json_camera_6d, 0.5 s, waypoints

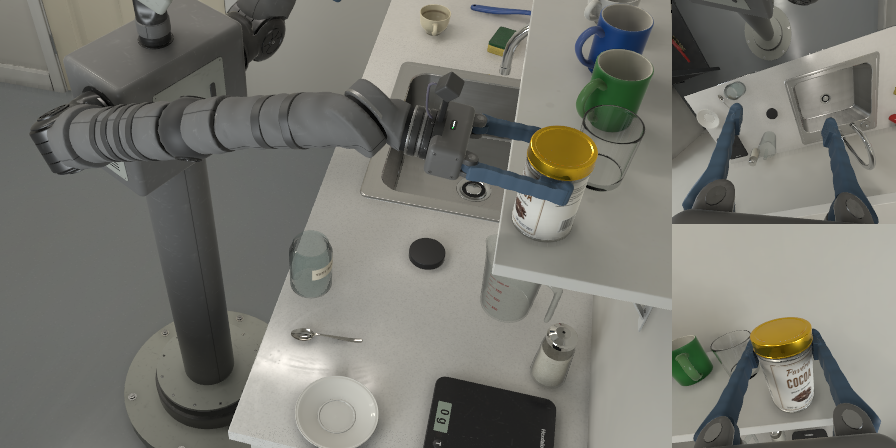R 276 -70 970, 96 25 -11, -26 70 -66, 75. L 41 -441 1414, -2 68 73, 65 -55 52, 124. Camera 1276, 2 -68 -73
{"right": {"position": [0.276, -0.070, 0.970], "rotation": [0.092, -0.663, -0.743, -0.259, 0.704, -0.661], "gripper": 0.075}, "left": {"position": [0.041, -0.441, 1.414], "rotation": [-0.757, -0.488, 0.435, 0.653, -0.547, 0.523], "gripper": 0.124}}

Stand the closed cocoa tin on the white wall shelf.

{"right": {"position": [0.275, -0.070, 0.970], "rotation": [0.097, -0.657, -0.747, -0.253, 0.710, -0.657], "gripper": 0.102}, "left": {"position": [0.042, -0.440, 1.414], "rotation": [-0.757, -0.488, 0.435, 0.654, -0.547, 0.523], "gripper": 0.124}}
